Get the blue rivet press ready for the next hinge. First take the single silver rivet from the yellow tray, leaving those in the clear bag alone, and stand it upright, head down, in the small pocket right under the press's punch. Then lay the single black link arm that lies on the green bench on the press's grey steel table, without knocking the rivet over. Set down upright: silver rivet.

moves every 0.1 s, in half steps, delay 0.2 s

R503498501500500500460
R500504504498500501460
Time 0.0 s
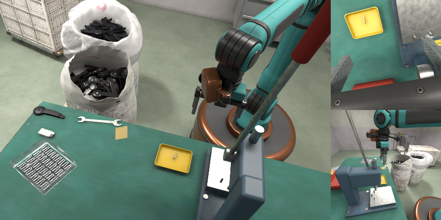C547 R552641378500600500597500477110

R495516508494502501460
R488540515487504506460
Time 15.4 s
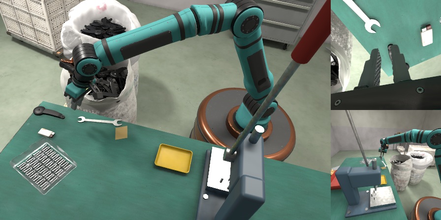C547 R432689422470595500461488409017

R393532524520480514500
R424530518513488510500
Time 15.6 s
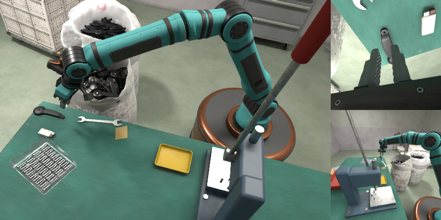C547 R420691425465593506469494405017

R452522510
R479512504
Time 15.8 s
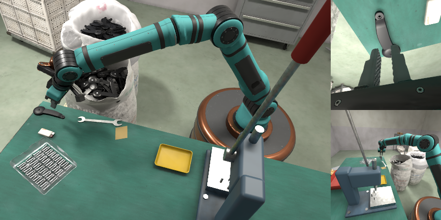C547 R411694427461592509474499403017

R493504500501498502500
hold
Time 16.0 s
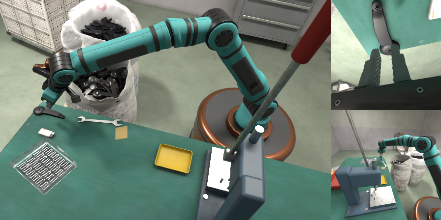C547 R407696428459591510475500403017

hold
hold
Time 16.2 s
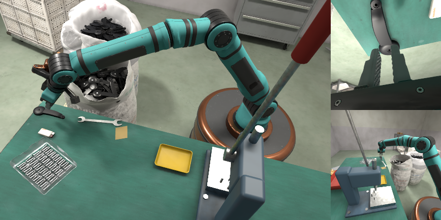C547 R406697428459591510476500403017

R498504504500498500529
R493512507
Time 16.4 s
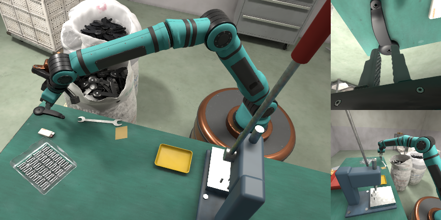C547 R406697428459591511476500403017

R488528512500496500500
R484542512498494501500
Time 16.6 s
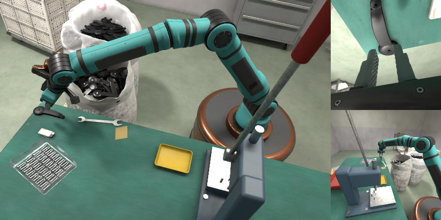C547 R406697428459591510476501403036

R488548512498494501500
R492548510
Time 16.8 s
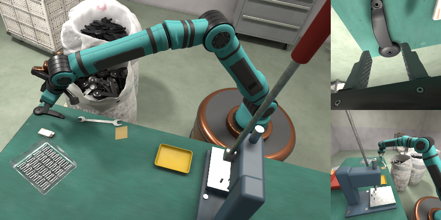C547 R405700429459591510478501403046

R497536507500498500500
R499522503
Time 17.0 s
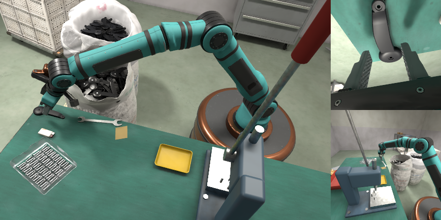C547 R403705430459591509479500402046

hold
hold
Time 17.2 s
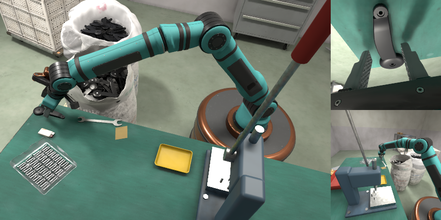C547 R403708430459591509480500402046

hold
hold
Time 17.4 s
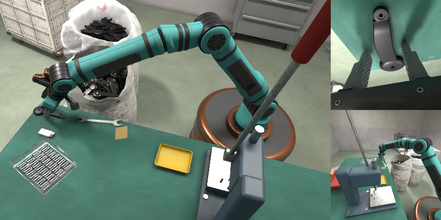C547 R403709430459591509480500402046

hold
R501496502500500500460
R501496502500500500460
R501496502500500500466
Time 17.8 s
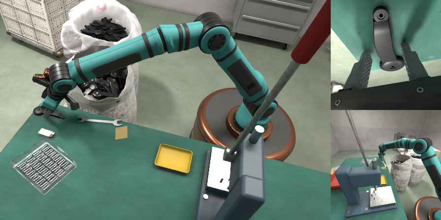C547 R403709430459591509480500402044

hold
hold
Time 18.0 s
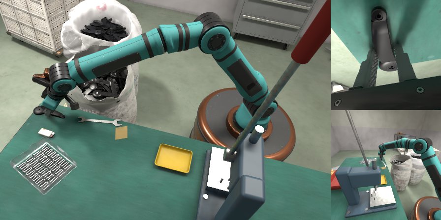C547 R403709430459591509480500402027

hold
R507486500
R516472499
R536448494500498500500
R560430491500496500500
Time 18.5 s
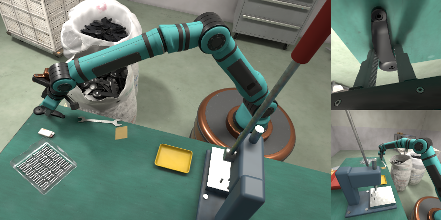C547 R403708430459591509480500402027

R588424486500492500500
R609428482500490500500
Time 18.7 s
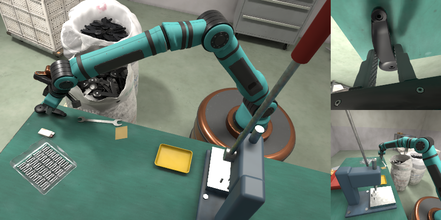C547 R406704429459591508481500402027

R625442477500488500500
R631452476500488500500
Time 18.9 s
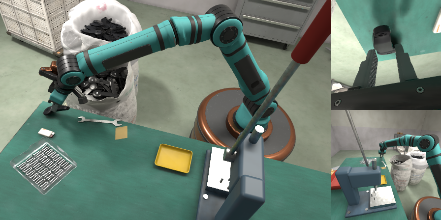C547 R414698428458591507483500401028

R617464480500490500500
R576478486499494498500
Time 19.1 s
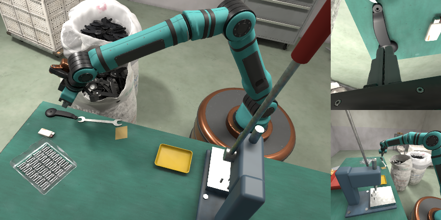C547 R425693426458590506486500401000

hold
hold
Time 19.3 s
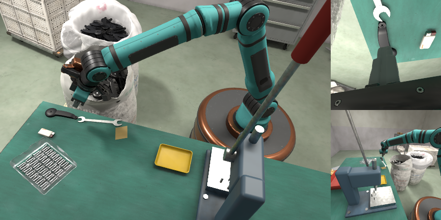C547 R435690424457590505489500401000

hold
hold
